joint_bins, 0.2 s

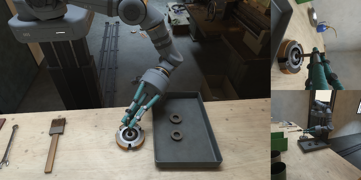R joints -43 -38 93 61 -91 106 3, 466 349 89, 76 -59 -28, 50 26 83, 16. Torso joints 935. Camera 828 383 568, -73 -1 -68, 4 100 -5

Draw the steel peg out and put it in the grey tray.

134 121 114 142 129 129 128 0 128
